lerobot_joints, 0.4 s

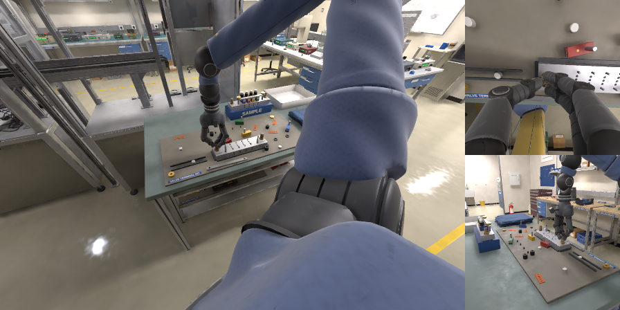R joints -27 129 14 127 -55 16 -96, 568 -452 90, 0 1 -100, -46 -89 0, 1, tips 0 -11 176, 15 10 178, -15 15 177. Torso joints 596. Base. Head -48 44. Camera 110 -68 586, 48 -53 -70, -74 -67 0
{"j1.pos": -27.3, "j2.pos": 128.6, "j3.pos": 14.2, "j4.pos": 127.3, "j5.pos": -54.8, "j6.pos": 16.0, "j7.pos": -96.1, "grip.pos": 1, "thumb_x.pos": 0.0, "thumb_y.pos": -11.3, "thumb_z.pos": 175.7, "index_x.pos": 15.2, "index_y.pos": 10.1, "index_z.pos": 177.9, "middle_x.pos": -15.2, "middle_y.pos": 15.0, "middle_z.pos": 177.5, "t1.pos": 596.3, "forward.pos": 0.0, "left.pos": 0.0, "turn_left.pos": 0.0, "pan.pos": -48.1, "tilt.pos": 43.9}

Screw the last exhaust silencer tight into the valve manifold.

{"j1.pos": -28.3, "j2.pos": 126.4, "j3.pos": 16.9, "j4.pos": 126.8, "j5.pos": -57.9, "j6.pos": 15.3, "j7.pos": -50.3, "grip.pos": 0, "thumb_x.pos": 0.0, "thumb_y.pos": -4.2, "thumb_z.pos": 172.8, "index_x.pos": 15.2, "index_y.pos": 2.1, "index_z.pos": 175.0, "middle_x.pos": -15.2, "middle_y.pos": 8.2, "middle_z.pos": 175.5, "t1.pos": 595.6, "forward.pos": 0.0, "left.pos": 0.1, "turn_left.pos": 0.0, "pan.pos": -48.0, "tilt.pos": 43.9}
